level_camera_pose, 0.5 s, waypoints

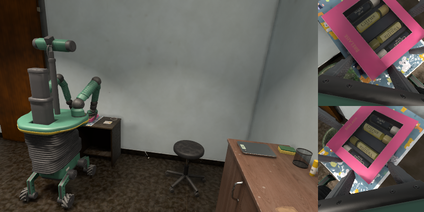R -765 884 2108, -28 91 31, 72 -1 69, 88. L -897 906 2128, 35 91 22, 51 1 -86, 94. Base. Camera 1453, 2 30 95, 100 -6 0
R309721777472591531572499569088 L276726782535591522551501414094 B500500500

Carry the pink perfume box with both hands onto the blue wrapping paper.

R307723777471591530571500570086 L278727782537591521550500413091
